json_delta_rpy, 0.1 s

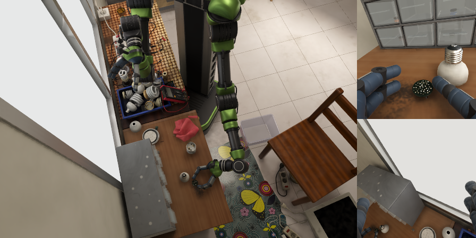R 528 -16 500, 86 1 -51, -12 -97 -21, 126, tips 0 -75 146, 12 74 147, -12 74 147. L 670 415 37, 86 -44 -26, -50 -83 -24, 42, tips 0 30 146, 12 -29 147, -12 -29 147. Camera 900 520 1443, -32 -24 -92, -49 87 -6

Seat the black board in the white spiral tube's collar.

{"left": {"position": {"x": 1.7, "y": -2.4, "z": -5.0}, "rotation": {"roll": 0.0, "pitch": 0.3, "yaw": -1.1}, "grip": 0.34}}
